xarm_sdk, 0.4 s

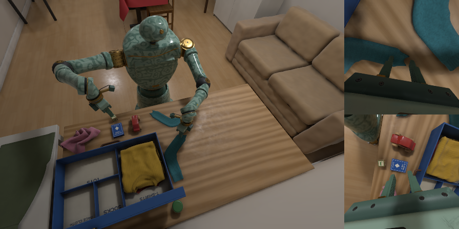R 520 -335 970, 4 17 -99, 86 49 11, 33. L 670 50 794, 6 -7 -100, -60 79 -10, 42. Base. Camera 1056 -176 1677, -51 19 -84, 30 95 4
right.set_servo_cartesian([520.2, -335.0, 970.5, 173.4, -7.2, 120.3])
right.set_gripper_position(254)
left.set_servo_cartesian([669.9, 49.9, 794.0, -174.4, 0.3, -142.8])
left.set_gripper_position(325)
base.move(0.0, 0.0, 0.0)

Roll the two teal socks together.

right.set_servo_cartesian([519.9, -335.3, 969.8, 173.3, -7.3, 120.4])
left.set_servo_cartesian([676.4, 49.6, 782.3, -174.4, 0.2, -142.6])
base.move(-0.1, 0.1, 0.0)
